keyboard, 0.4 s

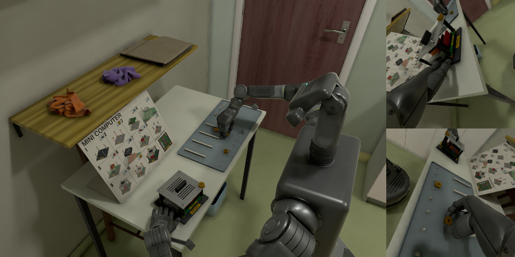R 170 970 1138, 0 100 0, -75 0 -66, 18, tips 15 30 125, 24 63 126, 6 63 126, -10 40 66, -21 39 59. L -111 1000 588, -18 98 10, -15 7 -99, 30, tips 55 -104 74, 27 -144 97, 5 -153 102, -18 -145 97, -40 -123 85. Base. Camera 990, 0 64 77, 100 0 0

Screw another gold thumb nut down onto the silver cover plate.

R> r11 x17 thumb 1 11 -4 index -1 -3 -2 middle 0 -5 -2 ring 0 0 -4 little 1 0 -3 L> x15 index 0 0 -1 middle -1 -1 -1
